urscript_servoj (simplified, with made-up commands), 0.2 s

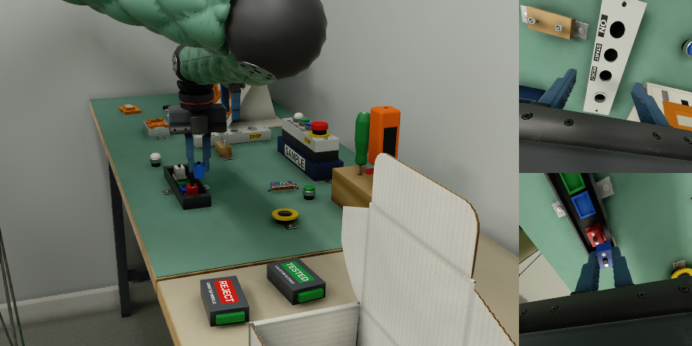R joints 60 65 -91 132 -119 78 9, 501 -276 82, 0 0 -100, 87 -49 0, 19. L joints 86 23 -111 87 86 -67 45, 814 19 85, 0 1 -100, 35 94 1, 80. Torso joints 846. Base. Camera -188 -1269 498, 61 71 -34, 76 -65 0
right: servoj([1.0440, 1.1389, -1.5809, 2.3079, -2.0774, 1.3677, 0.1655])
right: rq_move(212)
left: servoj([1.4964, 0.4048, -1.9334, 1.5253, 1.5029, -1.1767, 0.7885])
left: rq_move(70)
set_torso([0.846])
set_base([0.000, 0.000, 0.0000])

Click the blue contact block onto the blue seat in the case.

right: servoj([1.0668, 1.0445, -1.5919, 2.2974, -2.0748, 1.4065, 0.1706])
right: rq_move(255)
left: servoj([1.4966, 0.4048, -1.9339, 1.5270, 1.5015, -1.1762, 0.7904])
set_base([0.000, 0.000, -0.0003])
